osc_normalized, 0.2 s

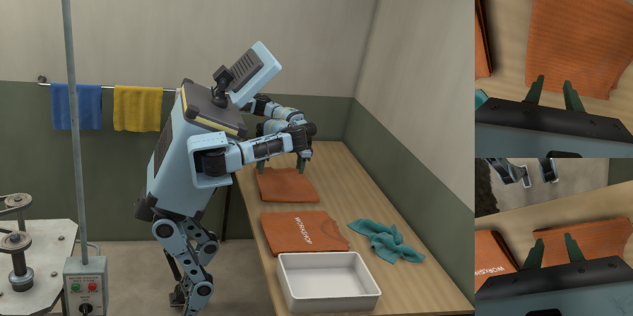R 323 124 944, 0 -1 -100, -1 100 -1, 41. L 526 128 945, 1 -1 -100, 0 100 -1, 38. Base. Camera -187 -1651 1981, 19 86 -47, 98 -16 11

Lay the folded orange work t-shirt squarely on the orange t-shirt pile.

[0.000, 0.000, 0.000, 0.000, 0.000, 0.000, 0.26, 0.000, 0.000, 0.000, 0.000, 0.000, 0.000, 0.30, -0.062, -0.168, 0.003]
